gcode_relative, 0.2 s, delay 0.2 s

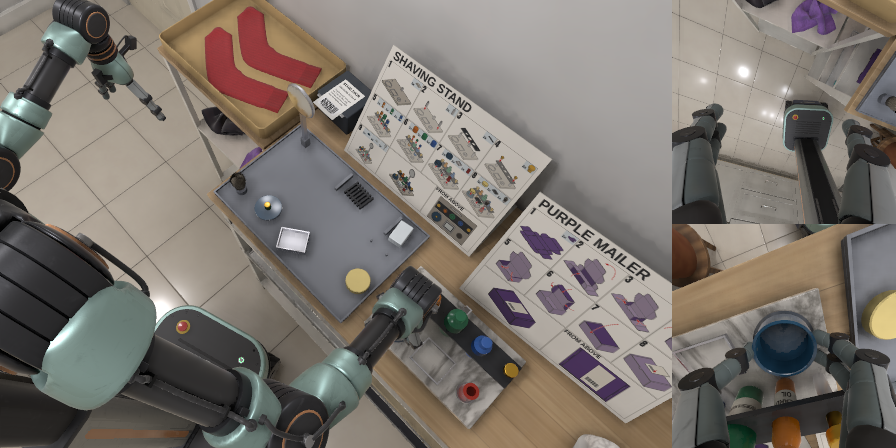R 352 -520 47, 1 0 -100, 55 83 1, 59, tips 0 -39 145, 12 38 147, -12 37 147. L 491 230 189, 0 0 -100, 0 -100 0, 126, tips 0 75 145, 12 -74 147, -12 -74 147. Base. Camera 100 -508 1032, 36 20 -91, 47 -88 0

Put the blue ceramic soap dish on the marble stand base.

T1 G91 G1 X0.0 Y0.0 Z0.0 A0.0 B0.0 C0.0 S61.7
T1 M100 (thumb) 0.0 -31.2 7.6
T1 M100 (index) 0.0 26.1 5.0
T1 M100 (middle) 0.0 25.2 5.0
